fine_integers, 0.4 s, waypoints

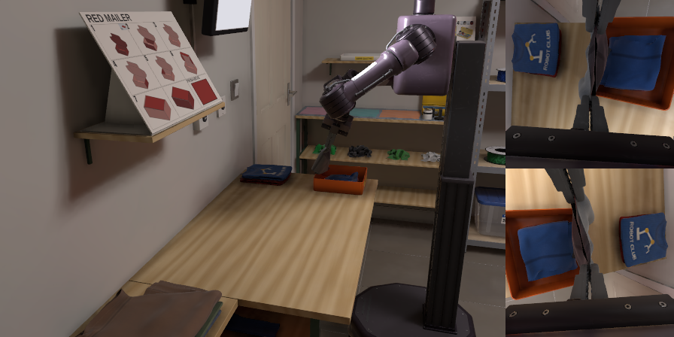R 391 -156 989, 34 20 -92, 94 -4 33, 4. L 384 -44 988, 34 -18 -92, -94 -6 -34, 2. Base. Camera 88 1826 1512, 30 -90 -32, -95 -31 -2
39120,-15562,98877,21144,21094,5876,414,38418,-4392,98831,-21297,20781,-5759,229,0,0,0

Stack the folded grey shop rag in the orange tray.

39154,-15424,98854,21123,21065,5831,0,38427,-4054,98890,-21306,20780,-5779,0,-17,-3146,-1
